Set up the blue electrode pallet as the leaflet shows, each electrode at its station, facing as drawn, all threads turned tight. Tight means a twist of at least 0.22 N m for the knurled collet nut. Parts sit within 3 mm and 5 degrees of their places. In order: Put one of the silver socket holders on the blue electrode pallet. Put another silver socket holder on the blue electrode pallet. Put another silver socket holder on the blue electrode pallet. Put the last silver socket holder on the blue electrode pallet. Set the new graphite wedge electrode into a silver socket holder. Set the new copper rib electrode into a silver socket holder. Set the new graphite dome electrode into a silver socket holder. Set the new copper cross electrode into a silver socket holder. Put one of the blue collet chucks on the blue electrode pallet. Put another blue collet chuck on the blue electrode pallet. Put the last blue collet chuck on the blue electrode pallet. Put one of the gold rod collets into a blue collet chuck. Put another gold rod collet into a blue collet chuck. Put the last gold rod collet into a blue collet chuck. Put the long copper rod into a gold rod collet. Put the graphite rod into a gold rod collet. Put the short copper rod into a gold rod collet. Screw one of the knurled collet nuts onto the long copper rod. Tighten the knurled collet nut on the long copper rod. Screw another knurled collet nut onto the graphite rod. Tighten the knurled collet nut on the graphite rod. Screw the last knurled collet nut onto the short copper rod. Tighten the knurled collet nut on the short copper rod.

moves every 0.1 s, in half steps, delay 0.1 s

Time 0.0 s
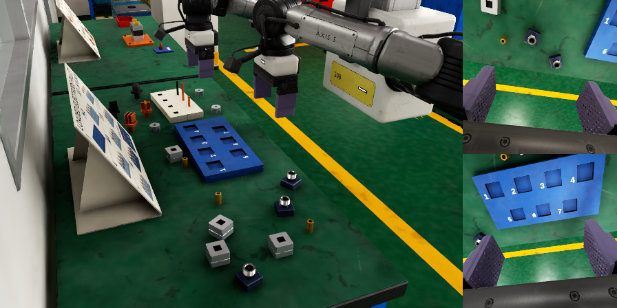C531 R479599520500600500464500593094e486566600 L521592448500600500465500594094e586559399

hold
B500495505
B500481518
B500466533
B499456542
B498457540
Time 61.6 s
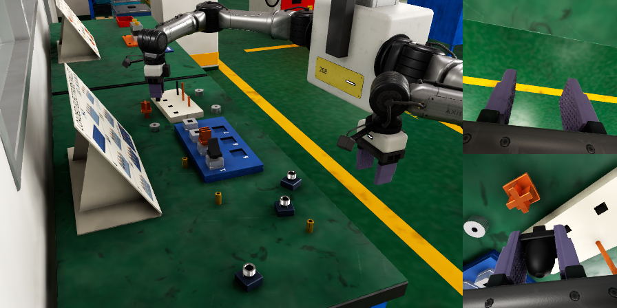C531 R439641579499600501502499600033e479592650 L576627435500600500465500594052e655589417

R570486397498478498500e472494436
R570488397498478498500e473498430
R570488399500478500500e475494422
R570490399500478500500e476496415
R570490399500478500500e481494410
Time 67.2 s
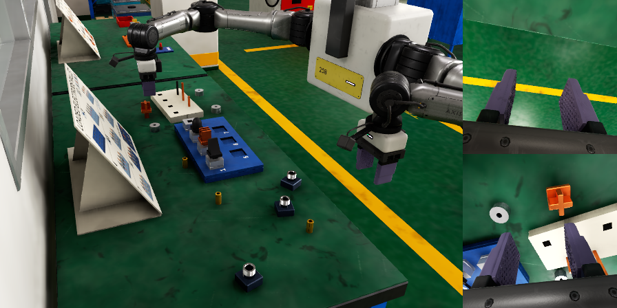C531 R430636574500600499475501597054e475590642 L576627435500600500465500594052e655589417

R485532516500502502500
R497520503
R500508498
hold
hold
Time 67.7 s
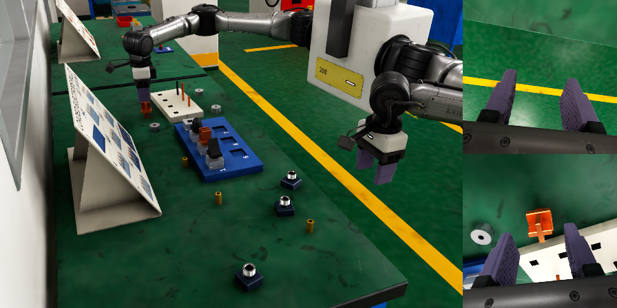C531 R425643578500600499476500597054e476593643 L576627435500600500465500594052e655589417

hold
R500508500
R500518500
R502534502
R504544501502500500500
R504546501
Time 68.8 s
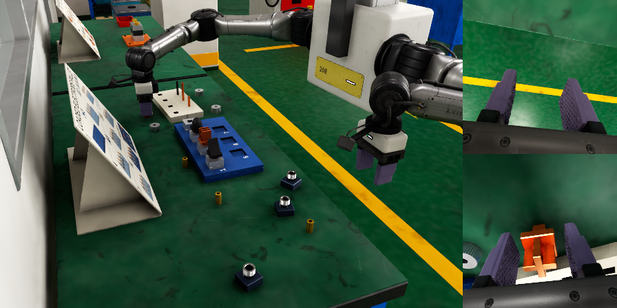C531 R426656579500600500476500597054e476597642 L576627435500600500465500594052e655589417

hold
R500498500500500500460
R500498500500500500460
R500500500500500500465
hold
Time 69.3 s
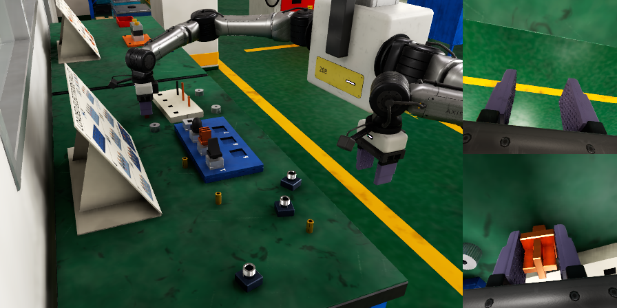C531 R426656579500600500475500597034e476597642 L576627435500600500465500594052e655589417

R500498500
R500486500
R502472498
R509458492
R521450483500498500500
R550450458500496500500
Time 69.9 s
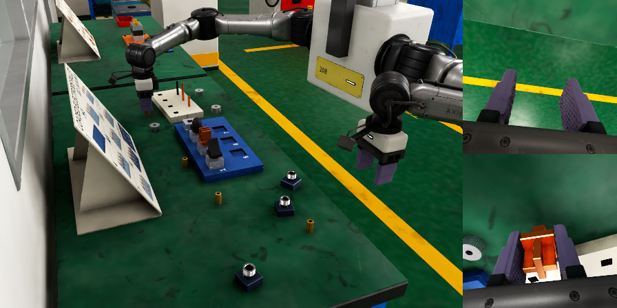C531 R427651578500600500475500597034e476595643 L576627435500600500465500594052e655589417

R580458436500494500500
R598466424500492498500e489482480
R603470418500492498500
R603472418500492498500
R598476422500492500500
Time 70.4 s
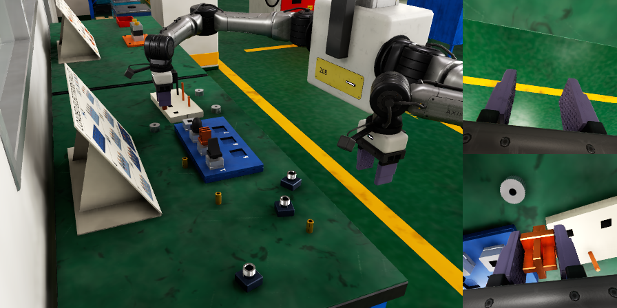C531 R447641562500600500470500595034e474591639 L576627435500600500465500594052e655590417

R584488435500492500500
R567502449500494498500
R537516472e493502475
R512522491
R500516500
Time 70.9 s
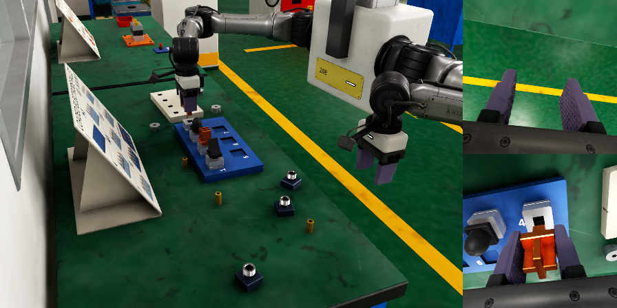C531 R467639547500600500465500594034e471591628 L576627435500600500465500594052e655589417

hold
hold
hold
hold
hold
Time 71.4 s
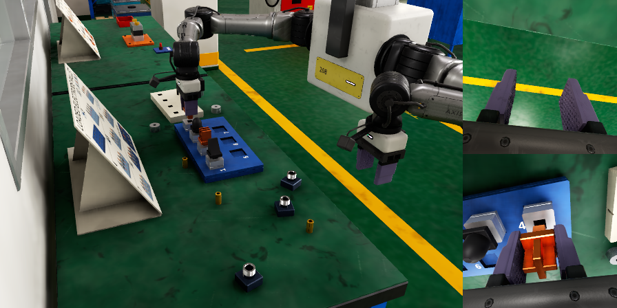C531 R467641547500600500465500594034e471592628 L576627435500600500465500594052e655589417

R500502500
R500508500
R500512500
R498510500
R498510500
R500510500
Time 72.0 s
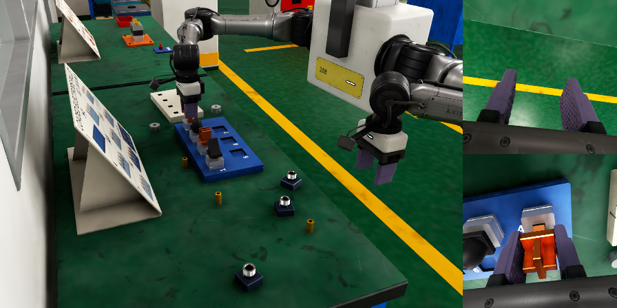C531 R467644547500600500465500594034e471593628 L576627435500600500465500594052e655589417

R500510500
R500510500
R500510498
R500510498
R500510500
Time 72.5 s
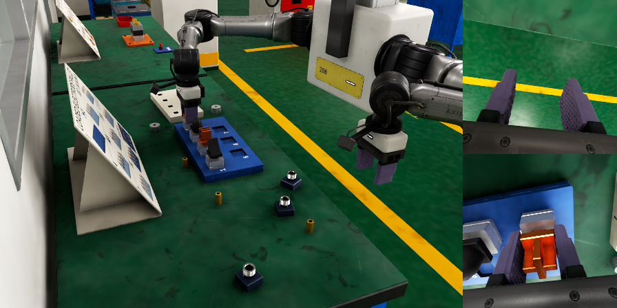C531 R467647547500600500465500594034e471594628 L576627435500600500465500594052e655589417

R500506500
R500502500
hold
hold
R500498500
hold
hold
hold
R500500500500500500512
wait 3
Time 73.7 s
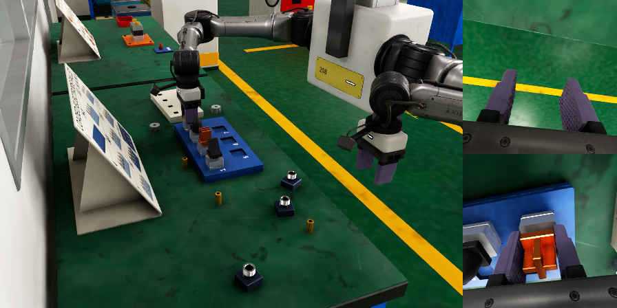C531 R467648547500600500465500594034e471595628 L576627435500600500465500594052e655589417

hold
hold
L498500500500500500508
R500492500 L488504503
R500480500 L473510508500502500500
R498468500 L446520514500508500500
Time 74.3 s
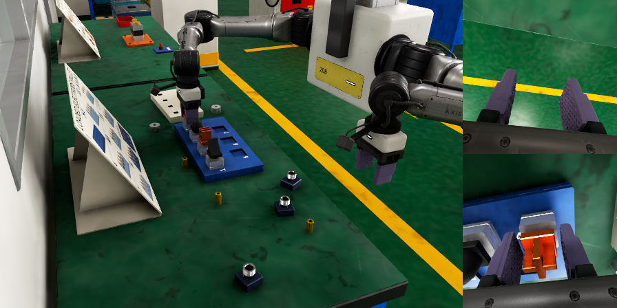C531 R467647547500600500465500594046e471595628 L575627436500600500465500594052e654589417

R498460500 L420528519500512500500
R499442506 L399536524500514500500
R504426518 L389540528500516500500
R511426551 L388542530500518502500
R521440586 L392542530500516502500e377496498
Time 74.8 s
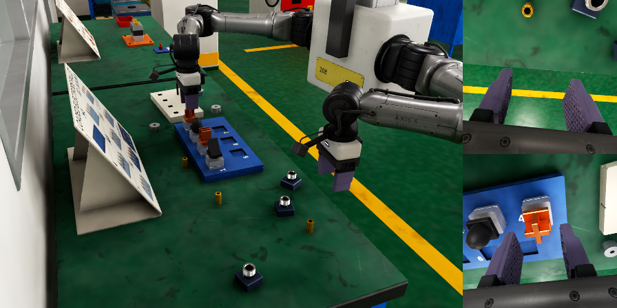C531 R467634548500600500465500594046e471589630 L553635441500600500475500597060e629587410

R530462608 L407542526500514500500e393498505
R531478616e553490611 L429538520500512500500e419508505
R532492618 L457530511500508502500
R532498618 L480522504500504502500
R532506618 L496516501
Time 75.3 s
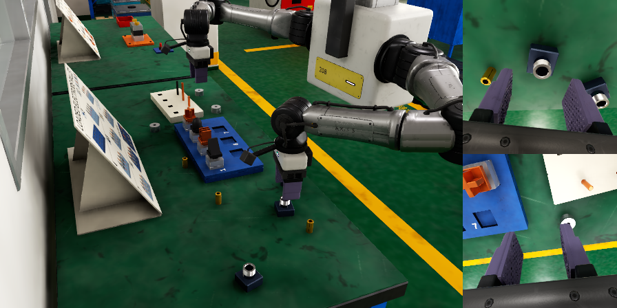C531 R474624575500600500465500594046e483585656 L531645447500600500487500599060e604588411

R531504614
R525506599 L500500500
R519508580
R513510552
R507510531
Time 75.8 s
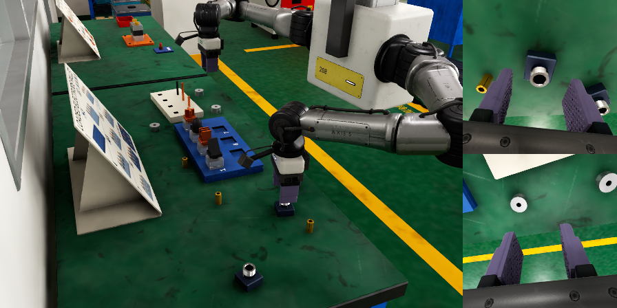C531 R481625603500600500465500594046e505589681 L531647447500600500488500599060e603589411

R503508514
hold
hold
hold
L500512500
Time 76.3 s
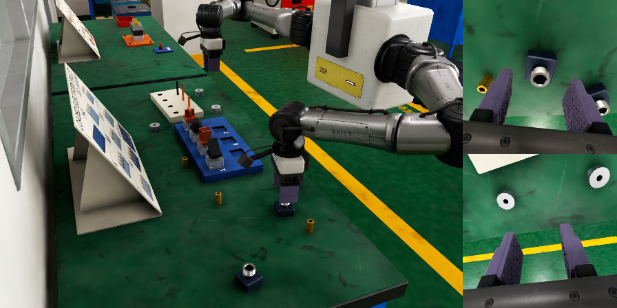C531 R482627607500600500465500594046e509589684 L531647447500600500487500599060e603589411

L500526500
R500500500500498502500 L502540502
L502548502500498500500
R500500500500500500500 L502540502
L502526502500500500460
